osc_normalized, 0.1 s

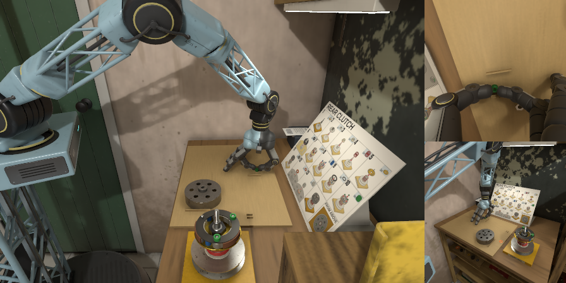R 777 -121 19, -2 2 -100, -82 57 3, 7, tips 0 -17 158, 30 114 165, 0 13 160, -30 115 165. Camera 329 -831 570, 31 83 -46, 93 -37 -4

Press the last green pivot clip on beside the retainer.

[0.000, 0.000, 0.000, 0.000, 0.000, 0.000, 1.00, 0.000, 0.000, 0.000, 0.000, -0.017, 0.006, 0.000, 0.000, 0.000, 0.000, -0.010, 0.002]
